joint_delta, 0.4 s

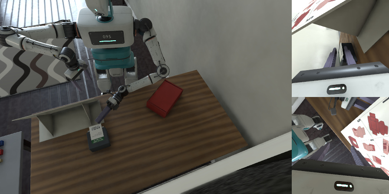R joints 122 54 -115 135 105 -74 20, 316 -181 183, 0 7 -100, 82 -57 -4, 90. L joints 53 23 -95 94 -40 -34 22, 549 -106 88, 72 -67 -17, -25 -1 -97, 32. Torso joints 355. Base. Camera 979 121 1042, -52 9 -85, 11 99 3

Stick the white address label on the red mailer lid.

R499500499500499501500500 L498446512413459529542500 B500500500
